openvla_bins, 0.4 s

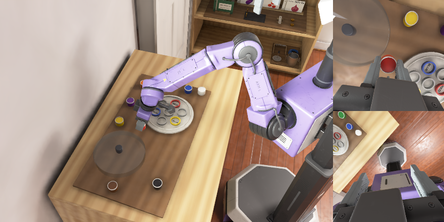R 377 -396 1209, 0 66 75, 80 -45 40, 94. L -99 49 1275, -26 58 77, 28 -72 64, 35. Base. Camera 1096, 0 -66 -75

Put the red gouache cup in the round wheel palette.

128 128 128 128 128 128 255 174 84 167 128 128 128 81 128 128 128
